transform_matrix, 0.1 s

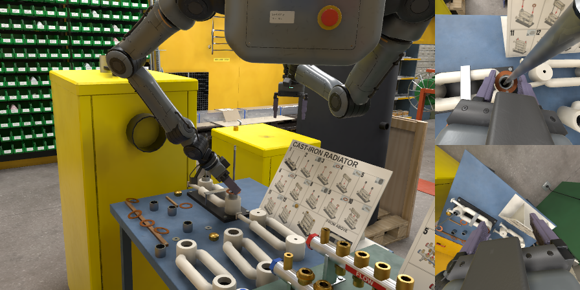R 535 6 347, 0 0 -100, 0 -100 0, 94. L 344 183 111, 30 -60 -74, -90 -44 0, 50. Base. Camera -940 15 608, 95 17 -26, 18 -98 3
right matrix: 1.000 0.000 0.000 0.535 0.000 -1.000 0.000 0.006 0.000 0.000 -1.000 0.347; gripper: 0.094
left matrix: 0.331 -0.896 0.297 0.344 -0.666 -0.445 -0.599 0.183 0.669 0.000 -0.743 0.111; gripper: 0.050
base: 0.000 0.000 0.000

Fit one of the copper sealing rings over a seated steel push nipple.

right matrix: 1.000 0.000 0.000 0.535 0.000 -1.000 0.000 0.006 0.000 0.000 -1.000 0.348
left matrix: 0.334 -0.894 0.300 0.344 -0.664 -0.449 -0.598 0.183 0.669 0.000 -0.743 0.106; gripper: 0.047
